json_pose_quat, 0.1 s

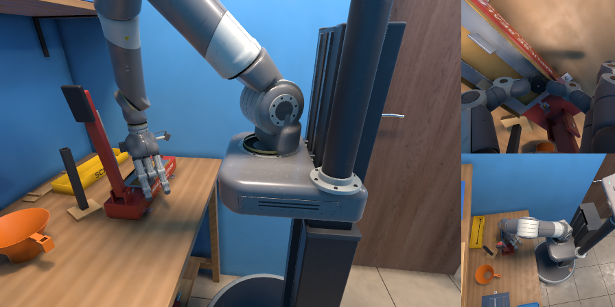R 462 -111 79, 0 1 -100, -68 74 0, 21, tips 0 -23 158, 30 103 174, 0 21 161, -30 106 171. Base. Camera 85 561 511, 11 -90 -43, -99 -12 -1
{"arm": {"position": [0.462, -0.111, 0.079], "rotation": [0.002, -0.363, 0.932, 0.003], "gripper": 0.021, "thumb": [0.000, -0.023, 0.158], "index": [0.030, 0.103, 0.174], "middle": [0.000, 0.021, 0.161], "ring": [-0.030, 0.106, 0.171]}, "base": [0.000, 0.000, 0.000]}

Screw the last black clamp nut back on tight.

{"arm": {"position": [0.462, -0.110, 0.079], "rotation": [0.000, -0.457, 0.889, -0.001], "gripper": 0.027, "thumb": [0.000, -0.026, 0.157], "index": [0.030, 0.108, 0.170], "middle": [0.000, 0.024, 0.160], "ring": [-0.030, 0.107, 0.171]}}
